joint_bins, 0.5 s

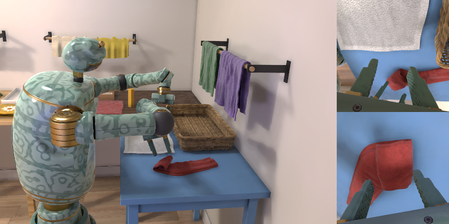R joints 103 -3 -99 98 113 -119 81, 450 45 77, 32 -20 -93, -81 46 -38, 63. L joints 88 59 -64 107 144 -117 -20, 472 251 161, -10 -33 -94, 95 -31 0, 47. Torso joints 236. Base. Camera 261 -1232 715, 15 93 -33, 99 -15 4

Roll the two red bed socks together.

133 98 98 117 126 118 177 146 127 127 128 128 127 128 128 109 129 128 128 128
